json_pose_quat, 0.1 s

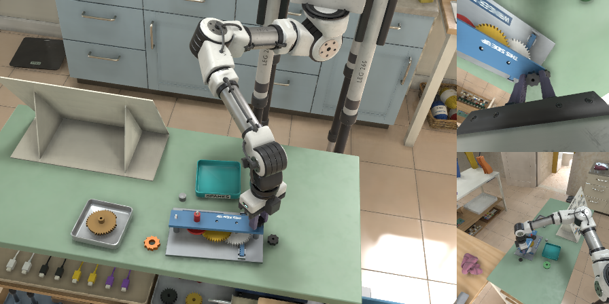R 758 -61 941, 0 0 -100, -80 60 0, 26. Base. Camera 1568 -23 2008, -69 -11 -72, -22 97 6
{"arm": {"position": [0.758, -0.061, 0.941], "rotation": [0.002, 0.446, -0.895, 0.001], "gripper": 0.026}, "base": [0.000, 0.000, 0.000]}

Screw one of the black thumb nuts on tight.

{"arm": {"position": [0.757, -0.059, 0.941], "rotation": [0.001, 0.196, -0.981, 0.004], "gripper": 0.000}}
